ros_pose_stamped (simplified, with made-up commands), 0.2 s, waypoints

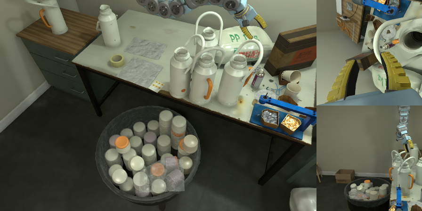R 859 38 482, 63 28 -72, -56 -49 -67, 52. Base. Camera 871 -989 1088, -30 54 -78, 89 45 -3
pose: {position: {x: 0.8590, y: 0.0384, z: 0.4820}, orientation: {x: -0.829, y: 0.418, z: -0.237, w: 0.287}}
gripper: {position: 0.0523}
base: {forward: 0.0000, left: 0.0000, turn_left: 0.000}

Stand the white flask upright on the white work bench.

pose: {position: {x: 0.8556, y: 0.0374, z: 0.4863}, orientation: {x: -0.830, y: 0.418, z: -0.232, w: 0.286}}
gripper: {position: 0.0510}
base: {forward: 0.0000, left: 0.0001, turn_left: 0.000}
